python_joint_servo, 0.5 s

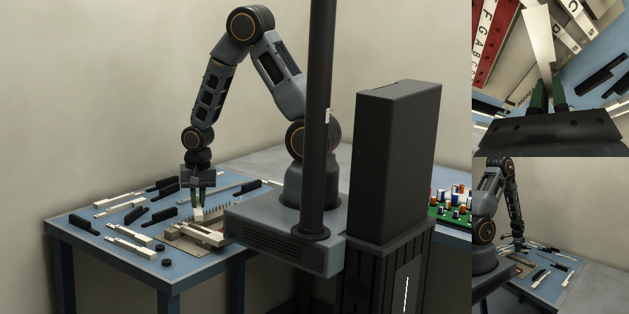R joints -15 28 132 -1 20 56, 377 84 71, 1 -1 -100, 64 77 0, 12. Torso joints 589. Base. Camera -815 1280 735, 63 -72 -30, -75 -67 2
arm.servo_j([-0.264, 0.485, 2.308, -0.025, 0.341, 0.984])
arm.gripper.move(0.012)
torso.move(0.589)
base.move(0.000, 0.000, 0.000)

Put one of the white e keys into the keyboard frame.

arm.servo_j([-0.419, 0.438, 2.415, -0.043, 0.285, 0.503])
arm.gripper.move(0.000)
